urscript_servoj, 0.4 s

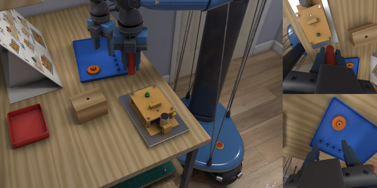R joints 40 -11 115 0 -104 -26, 300 -400 109, 0 0 -100, -24 -97 0, 60. L joints -51 39 61 0 -99 69, 446 -231 189, 0 0 -100, 31 -95 0, 27. Torso joints 841. Base. Camera 1045 14 723, -66 -23 -72, -34 94 0
servoj([0.6968, -0.1853, 1.9990, 0.0006, -1.8150, -0.4574]) # right
rq_move(92) # right
servoj([-0.8839, 0.6805, 1.0568, 0.0012, -1.7339, 1.1999]) # left
rq_move(182) # left
set_torso([0.841])
set_base([0.000, 0.000, 0.0000])

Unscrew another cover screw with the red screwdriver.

servoj([-0.8814, 0.6787, 1.0582, 0.0041, -1.7355, 0.2753]) # left
rq_move(254) # left
set_base([0.000, 0.000, -0.0001])
